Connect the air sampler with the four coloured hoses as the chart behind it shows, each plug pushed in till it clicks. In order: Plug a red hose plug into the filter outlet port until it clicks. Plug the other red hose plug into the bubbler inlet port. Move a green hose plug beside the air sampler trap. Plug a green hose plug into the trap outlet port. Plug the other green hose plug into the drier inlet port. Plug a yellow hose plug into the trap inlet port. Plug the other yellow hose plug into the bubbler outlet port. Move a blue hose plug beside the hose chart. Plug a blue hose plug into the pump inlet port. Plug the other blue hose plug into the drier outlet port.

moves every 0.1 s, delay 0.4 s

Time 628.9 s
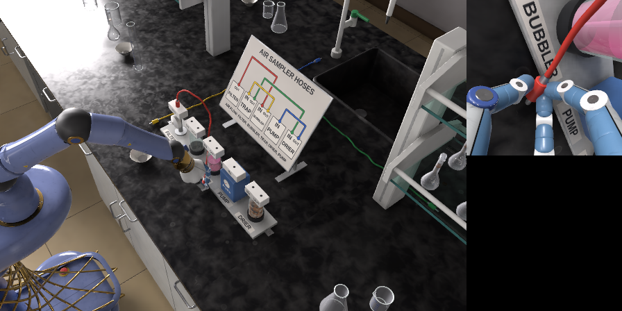C549 R474824501534591523592473471009t500480650i506505646m492505647e396714463

R458472511504513480500
R463466516506516479500
R472462519509518479500
R481461520511519480500
R488461518513518481500
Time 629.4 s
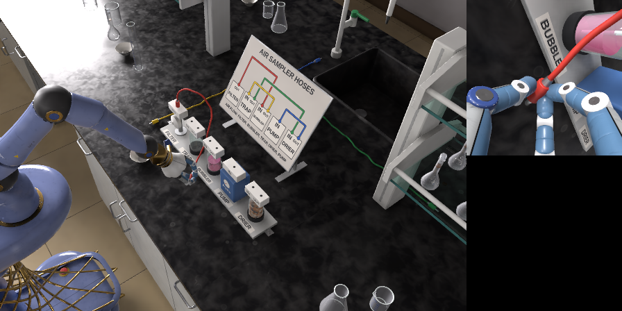C549 R461815503553583520582457461009t500483648i505508646m491506647e383701471

R492460515514517482500
R496459511516516483500
R500460510518515483500
R508461511520514483500
R516464513521512484500
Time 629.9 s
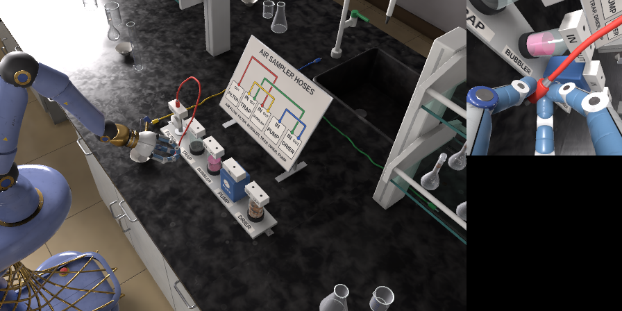C549 R449794512583554512545445430010t500483648i505508646m491507647e359690491

R528477515522510484500
R539492518522509484500
R543508517520507485500
R541519513518504487500
R534522507513502491500
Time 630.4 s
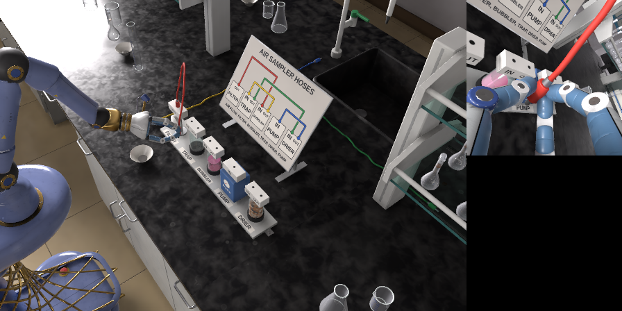C549 R452774517596528503513464408010t500483648i505508646m491507647e353688494

R526520503508501495500
R519517502504500497500
R515515501
R510510501
hold
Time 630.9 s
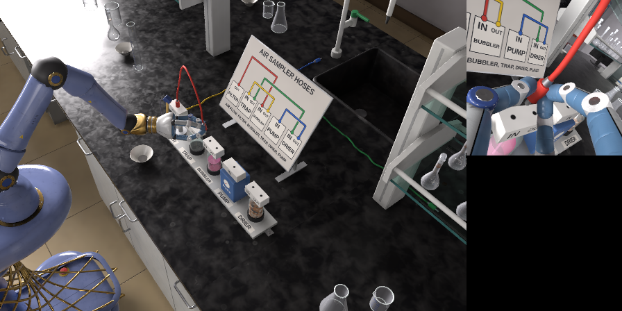C549 R473777523600504496496496400010t500483648i505508646m491507647e370706507

hold
R496504500497500508500
R493508500493500514500
R493508500494500513500
R498508500496500509500
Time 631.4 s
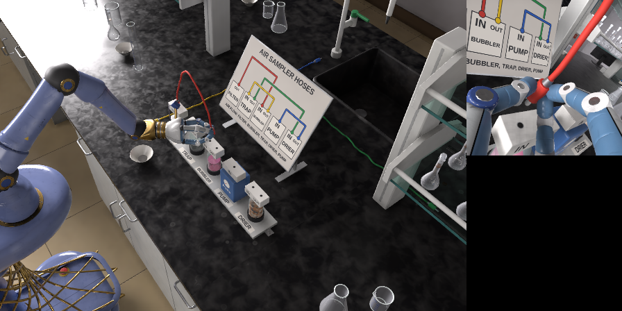C549 R480783523600502495495500400010t500483648i505508646m491507647e376713510

R502507499498500505500
R503505498
R502504498500500503500
R502504499500500505500
R502504499500500505500
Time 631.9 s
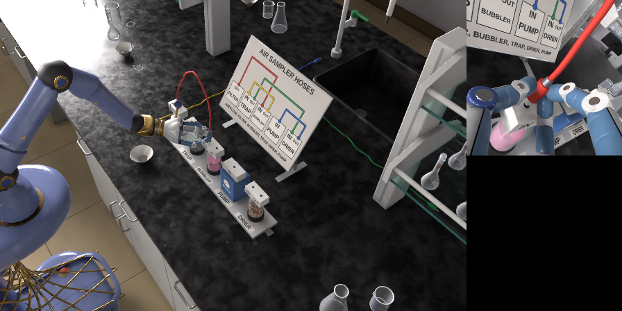C549 R478787523598519495497491400010t500483648i505508646m491507647e374709508

R501504499500500504500
R501505499500500501500
R500505499500500497500
R499505500499500494500e502510510
R499505500499500494500
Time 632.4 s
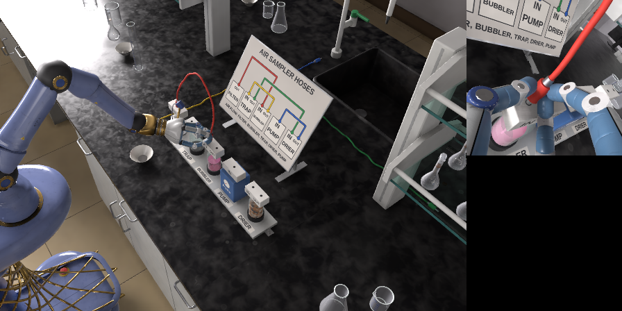C549 R478789523597524495497491400010t500483648i506509647m491507647e374708506

hold
hold
hold
Rt500485499i502491500m503495499
Rt500489496i503487499m505492498
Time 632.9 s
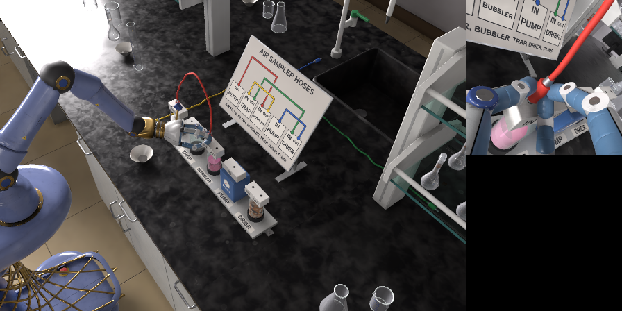C549 R478790523598518495497491400010t500483648i506509647m491507647e374710509

Rt500489495i504484498m506490497
Rt500486497i502485497m505491497
Rt500493502i500488497
Rt500498503i497491496m501497498
hold
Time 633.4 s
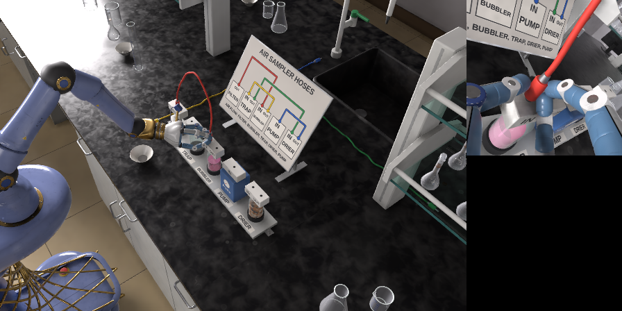C549 R478790522598518494496491401012t500474645i508504647m494503647e375711509

hold
hold
hold
R500497504498499498500
R500494503497499497500
